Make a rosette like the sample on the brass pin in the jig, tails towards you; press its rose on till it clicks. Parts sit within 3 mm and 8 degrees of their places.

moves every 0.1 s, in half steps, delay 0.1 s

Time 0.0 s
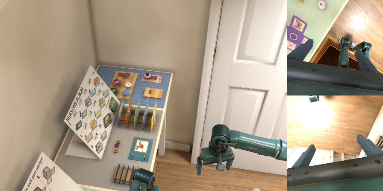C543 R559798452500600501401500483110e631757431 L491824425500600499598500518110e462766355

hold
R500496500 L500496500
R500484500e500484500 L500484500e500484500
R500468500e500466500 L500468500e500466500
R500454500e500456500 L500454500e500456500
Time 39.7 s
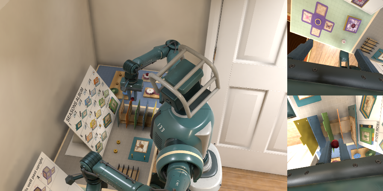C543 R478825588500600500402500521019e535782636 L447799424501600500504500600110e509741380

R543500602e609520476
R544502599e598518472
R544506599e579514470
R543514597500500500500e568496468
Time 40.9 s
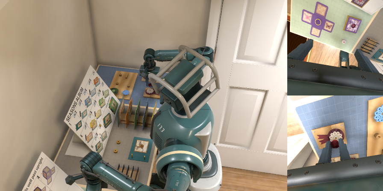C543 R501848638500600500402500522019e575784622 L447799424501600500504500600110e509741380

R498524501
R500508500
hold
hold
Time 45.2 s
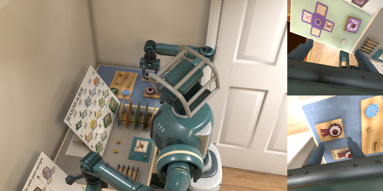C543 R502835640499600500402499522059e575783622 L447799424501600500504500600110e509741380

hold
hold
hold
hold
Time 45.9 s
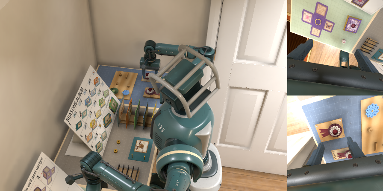C543 R502835640499600500402500522059e575783622 L447799424501600500504500600110e509741380

done
